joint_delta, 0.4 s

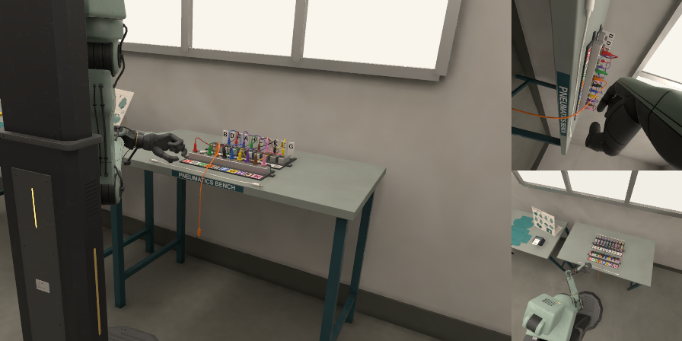R joints -31 -5 117 -80 -91 -3, 475 -51 931, -5 -94 -33, 98 -11 16, 14, tips 22 33 129, 23 80 131, 8 52 89, -13 48 80. Torso joints 608. Base. Camera -900 -839 1400, 90 31 -31, 35 -94 7

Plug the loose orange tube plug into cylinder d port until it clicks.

R452439399502440649499t500500500i499500500m500500500r500500500 B500500500
